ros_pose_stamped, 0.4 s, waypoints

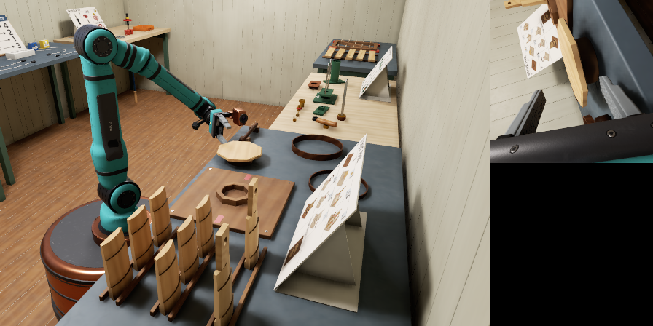R 420 269 865, 80 -57 -21, -17 12 -98, 75. Base. Camera 1103 -1052 1489, -37 81 -45, 91 42 2
pose: {position: {x: 0.4205, y: 0.2693, z: 0.8653}, orientation: {x: -0.355, y: 0.691, z: -0.560, w: 0.288}}
gripper: {position: 0.0750}
base: {forward: 0.0000, left: 0.0000, turn_left: 0.000}

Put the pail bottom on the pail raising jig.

pose: {position: {x: 0.4535, y: 0.2444, z: 0.8650}, orientation: {x: -0.356, y: 0.691, z: -0.560, w: 0.287}}
base: {forward: 0.0000, left: -0.0001, turn_left: 0.000}
